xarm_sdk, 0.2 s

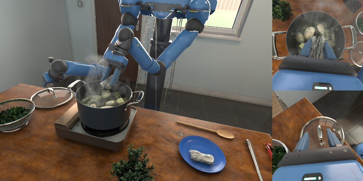R 516 -568 129, -34 -66 -67, -89 45 0, 60. L 624 -142 268, 57 -16 -81, -28 -96 0, 42. Camera 1224 124 594, -85 -19 -49, -25 97 6
right.set_servo_cartesian([515.8, -568.3, 129.3, -179.9, -48.2, -117.0])
right.set_gripper_position(543)
left.set_servo_cartesian([623.7, -142.0, 267.7, -179.7, -36.0, -16.2])
left.set_gripper_position(379)

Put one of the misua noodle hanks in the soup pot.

right.set_servo_cartesian([515.9, -568.0, 129.3, -180.0, -48.2, -117.0])
left.set_servo_cartesian([621.7, -155.8, 235.3, -179.9, -35.8, -17.7])
left.set_gripper_position(329)
